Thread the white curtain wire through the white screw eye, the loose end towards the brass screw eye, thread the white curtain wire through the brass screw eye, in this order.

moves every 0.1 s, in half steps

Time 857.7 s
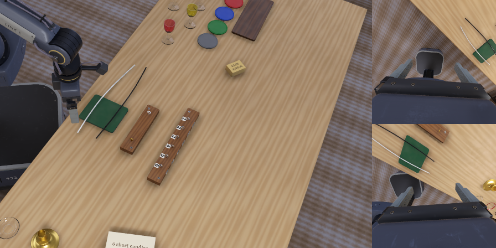C555 R454761440500600500518500402110e385671463 L457745550500600500518500402110e392673591

R497498501500500500460 L497498501
R499502508500494500460
R500510517500486500460
R501522526500478500500
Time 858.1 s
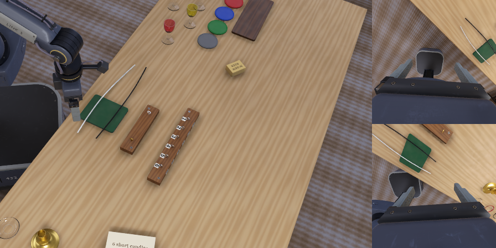C555 R454762442500600500525500403096e386671463 L457745550500600500518500402110e392673591

R503532531500470500460
R502538533500464500460
R502540533500464500462
R503542531501464498500
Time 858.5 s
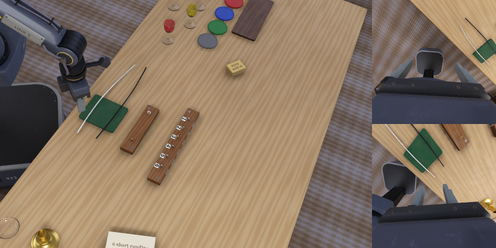C555 R455770448499600500545500411046e389672463 L457745550500600500518500402110e392673591

R504542529501464498500
R503544527500464500500
R501546526498464499500
R501546526500464500500
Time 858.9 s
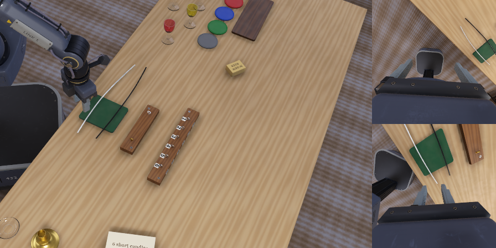C555 R456781454500600500570500428037e394673462 L458745550500600500518500402110e392673591

R501544524501464498500
R502546522501464498500
R500546522500464500500
R501542520500468500500
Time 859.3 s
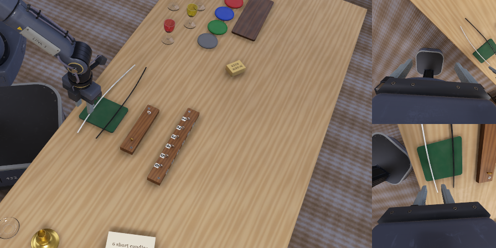C555 R456791458499600500586501449037e401676461 L457745550500600500518500402110e392673591

R501534513498474499500
R498526510498480499500
R498516506501486498500
R499508504501492498500
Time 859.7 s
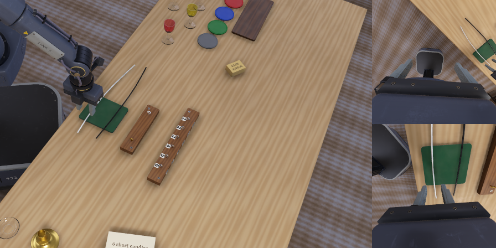C555 R457797460500600500592500462037e405679460 L457745550500600500518500402110e392673591

hold
R499500504
R497500501500500500500
hold
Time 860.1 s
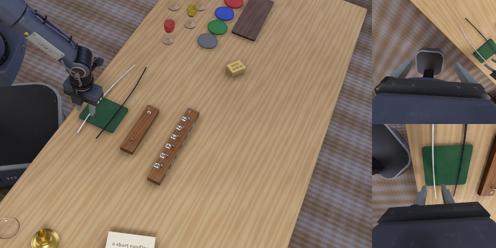C555 R456797460500600500593500462037e405679460 L457745550500600500518500402110e392673591

hold
R499496502
hold
R499502502
R497518501
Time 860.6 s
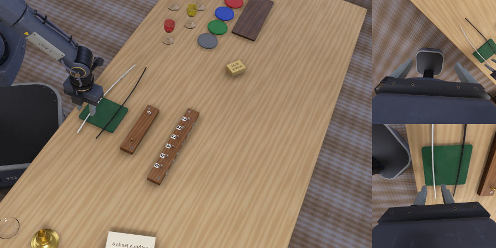C555 R457797460500600500593500462037e405679460 L457745550500600500518500402110e392673591

R498532499500502500480
R497536501
R499532502500502500500
R497524501
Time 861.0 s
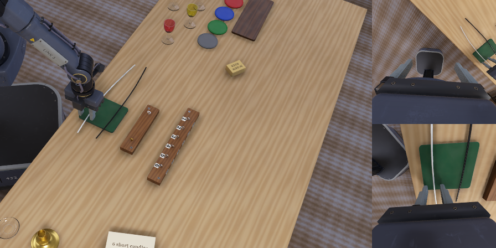C555 R457805460500600500592500461024e411682459 L458745550500600500518500402110e392673591

R498514499
hold
hold
R499498502500500500484
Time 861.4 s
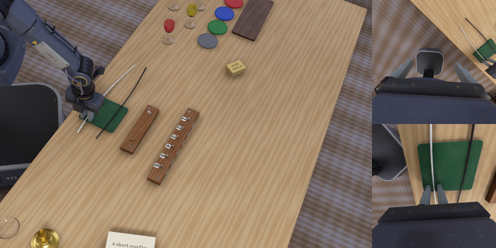C555 R457806460500600500592500461017e412683459 L457745550500600500518500402110e392673591

hold
hold
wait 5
R497498503
hold
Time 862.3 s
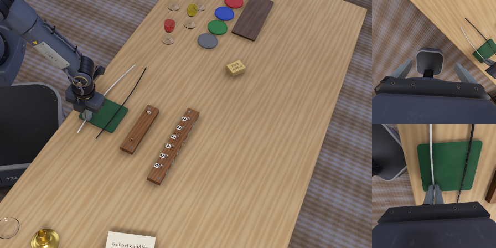C555 R457806460500600500592501461003e412683459 L457745550500600500518500402110e392673591

hold
R497496501
hold
R497498501
R499496504
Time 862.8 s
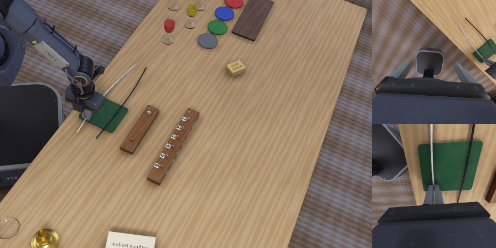C555 R457806460500600500592501461003e412683459 L457745550500600500518500402110e392673591

R503480510
R511456517
R526436527498502499500
R544424536
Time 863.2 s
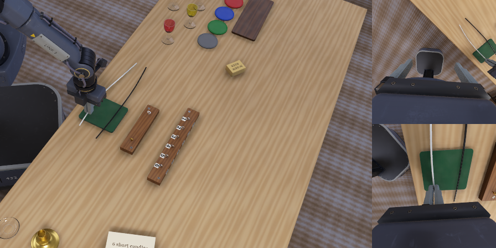C555 R458800462500600500592500461003e408680461 L457745550500600500518500402110e392673591

R561426543
R573434543
R581452540502502501500
R589466536
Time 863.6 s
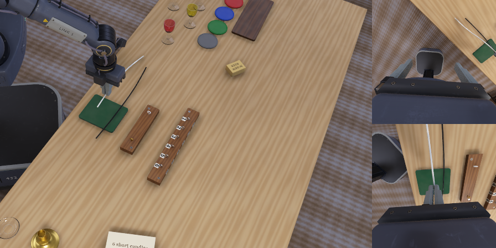C555 R475785472499600500592500460003e412680465 L457745550500600500518500402110e392673591

R594478534
R598488534
R597504531499502497500
R597518527
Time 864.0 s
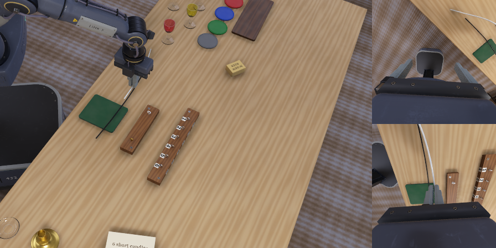C555 R493782478499600500591501459003e426689470 L457745550500600500518500402110e392673591

R591536520
R582552515
R559560508501502498500
R534558500
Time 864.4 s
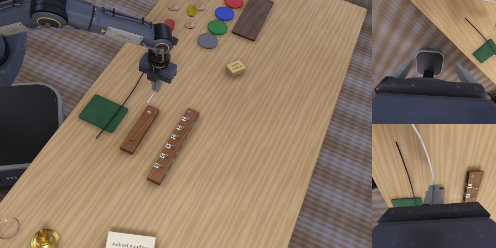C555 R513793483499600500591501458003e440705475 L458745550500600500518500402110e391673591

R515546495
R504530495
R498518499
hold
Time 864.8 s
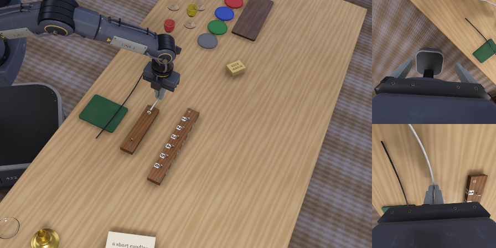C555 R515801482500600500591500458003e443710475 L457745550500600500518500402110e391673591

hold
R498498499
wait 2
R496498500
R494500498
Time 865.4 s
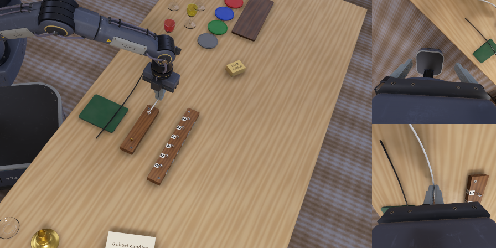C555 R515801481500600500591500458003e443710475 L457745550500600500518500402110e391673591

R495500496
R495498496
R493498491
R491498486
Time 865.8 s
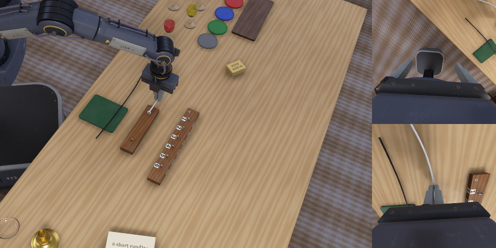C555 R514801480500600500591500458003e443709474 L457745550500600500518500402110e391673591

R484498475
R479498466
R477498459
R478498462
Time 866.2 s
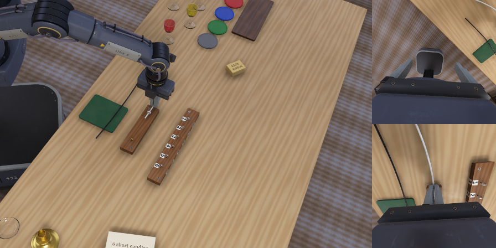C555 R511801473500600500591500458003e440707470 L457745550500600500518500402110e391673591

R483498472
R489498483
hold
R496498500
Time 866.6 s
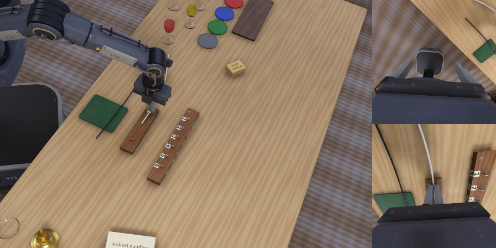C555 R509802469500600501591500458003e439706467 L457745550500600500518500402110e391673591

hold
hold
R497498501500500500522
hold
hold
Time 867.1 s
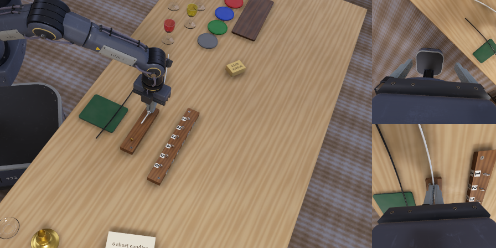C555 R508802469500600500591500458003e439706467 L457745550500600500518500402110e391673591

hold
hold
hold
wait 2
R494498489487494506500
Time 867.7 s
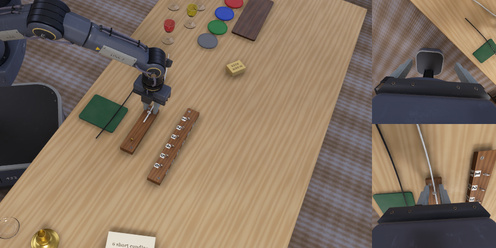C555 R508802469500600501591500458025e439706467 L457745550500600500518500402110e391673591

R489496474475490510500
R488496470470488512500
R487494472470488512500
R490496481480490507500
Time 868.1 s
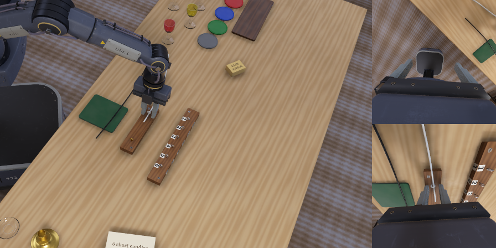C555 R506801463493598481594500466025e441707473 L457745550500600500518500402110e391673591

R494496493490496503500
R497498497
R497498501
hold
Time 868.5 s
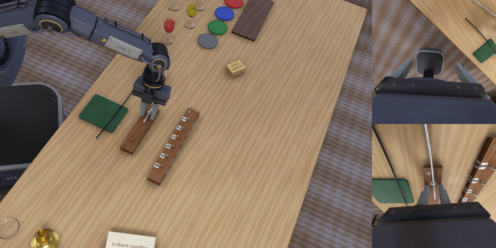C555 R506801461492597477594500467025e441707474 L457745550500600500518500402110e391673591

R497496501500500500475
hold
R499498502
hold
hold
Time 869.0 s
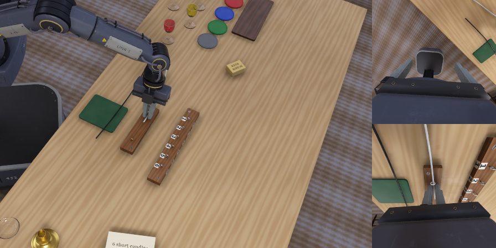C555 R506801461492597477594500467008e441707474 L457745550500600500518500402110e391673591

hold
hold
hold
R483498476513506494500
R471500452523510490500
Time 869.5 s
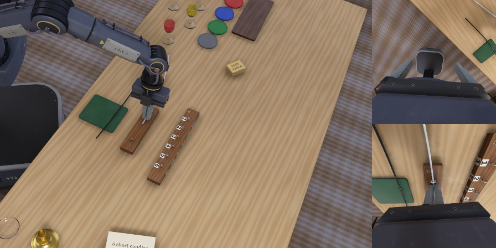C555 R504801458494598482594500465003e440706472 L458745550500600500518500402110e391673591

R464500437530514488500
R468500445528512487500
R478498464518508492500
R489498485510504497500
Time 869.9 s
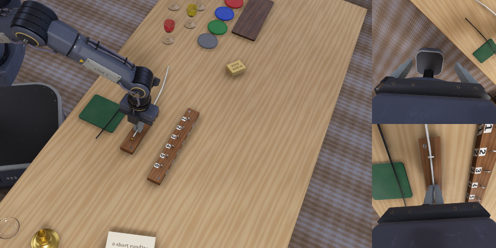C555 R499802448500600499591500458003e432703458 L457745550500600500518500402110e391673591

L499500504
hold
hold
hold
R496498494
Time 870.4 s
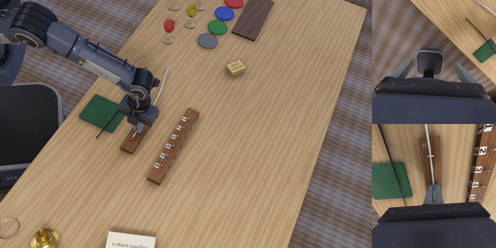C555 R499802448499600500591501458003e432703457 L457745550500600500518500402110e392673591

R492498488
R489496483
R489496483
R488498480
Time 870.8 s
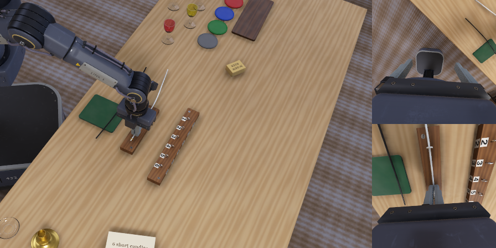C555 R497802444499600500591501458003e431703456 L457745550500600500518500402110e392673591

R486498480
R489498485
R492498493
hold
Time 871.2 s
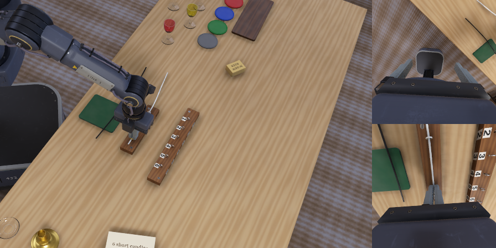C555 R496802441499600500591501458003e430702454 L457745550500600500518500402110e391673591

hold
hold
R499498502501500498522
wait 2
R497496501
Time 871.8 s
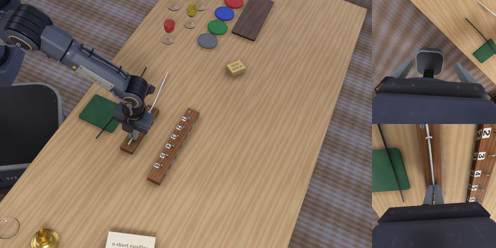C555 R496802441500600501591500458010e429702454 L457745550500600500518500402110e392673591

hold
hold
R493500491
R484500470
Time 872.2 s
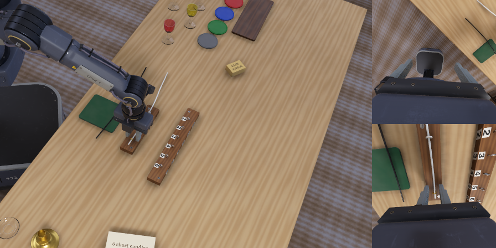C555 R495802441500600500591500458025e429702454 L457745550500600500518500402110e392673591

R480500462
R485500473
hold
hold
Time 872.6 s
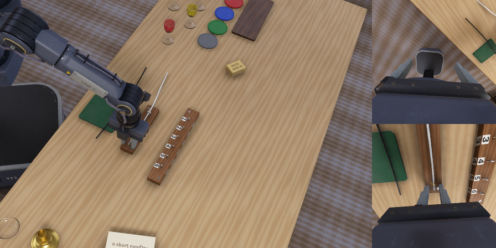C555 R493802435500600501591500458025e427702451 L457745550500600500518500402110e391673591

R497498501498500499475
R497498501
hold
hold
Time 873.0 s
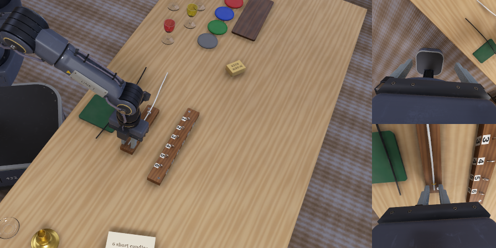C555 R493802435500600500591500458016e427702451 L457745550500600500518500402110e392673591

hold
hold
hold
hold
R487498478
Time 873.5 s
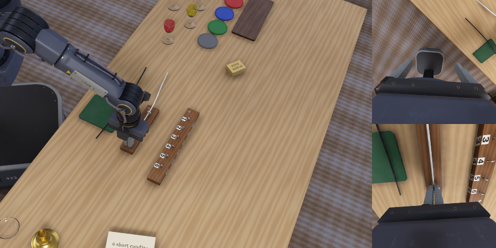C555 R493802434500600500591500458003e427702451 L457745550500600500518500402110e392673591

R477498455
R471496446
R475496458
R484498475
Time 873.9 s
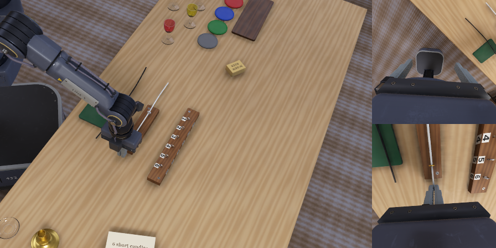C555 R488802424500600500591500458003e424702447 L457745550500600500518500402110e392673591

hold
hold
hold
R497496501500500500527
hold
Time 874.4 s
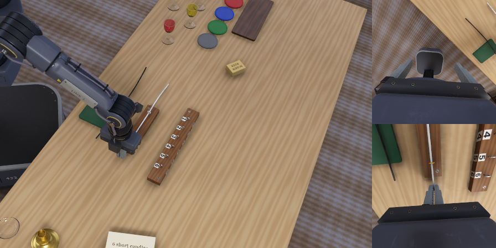C555 R487802424500600500591500458003e424703447 L457745550500600500518500402110e392673591

hold
hold
hold
hold
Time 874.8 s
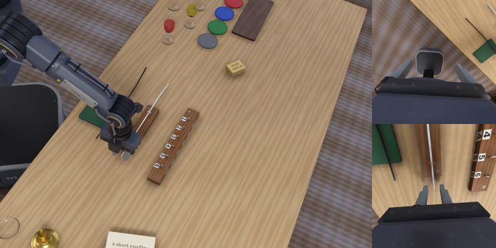C555 R487802424500600500591500458030e424703447 L457745550500600500518500402110e392673591

R497494501500500500530
R497474503
R493448506
R480422512
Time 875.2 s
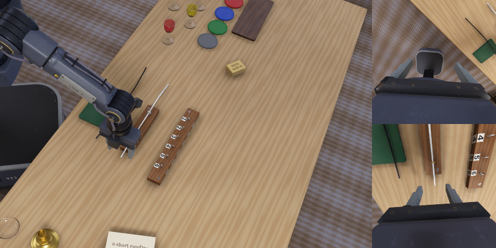C555 R487795424500600500591500458060e422700448 L458745550500600500518500402110e392673591

R467408519
R458408527
R454422530
R469456518
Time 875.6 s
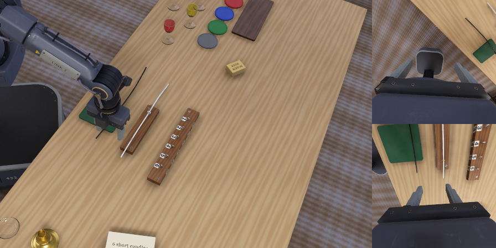C555 R478778429501600500591499458060e411687452 L457745550500600500518500402110e392673591

R486484508
hold
hold
hold
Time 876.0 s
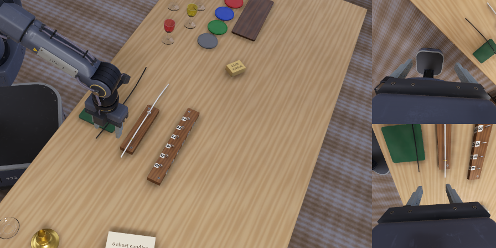C555 R478777430500600500591500458060e410686452 L458746550500600500518500402110e392673591

hold
hold
hold
hold
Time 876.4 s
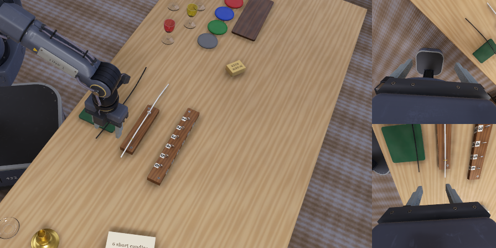C555 R478777430500600500591500458060e410686452 L457745550500600500518500402110e392673591

hold
